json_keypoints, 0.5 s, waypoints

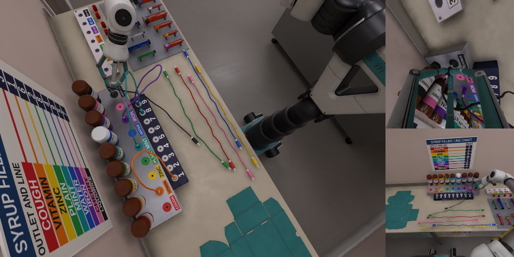R 707 -459 102, 50 22 -83, -59 79 -15, 8, tips 0 -12 198, 5 3 197, -10 8 199. Base. Camera 624 -16 784, -18 -20 -96, -88 48 7
{"arm": {"points": [646.8, -484.9, 202.6, 715.7, -469.7, 104.6, 699.0, -447.4, 100.3], "thumb": [0.0, -12.3, 198.1], "index": [5.2, 2.5, 197.1], "middle": [-10.5, 8.3, 199.0]}, "base": [0.0, 0.0, 0.000]}

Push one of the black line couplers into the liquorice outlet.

{"arm": {"points": [646.7, -485.1, 203.0, 713.2, -466.7, 104.4, 701.4, -450.9, 101.3], "thumb": [0.0, -5.1, 195.9], "index": [-2.0, -0.6, 194.0], "middle": [-0.2, 0.2, 194.8]}, "base": [-0.2, 0.1, 0.000]}
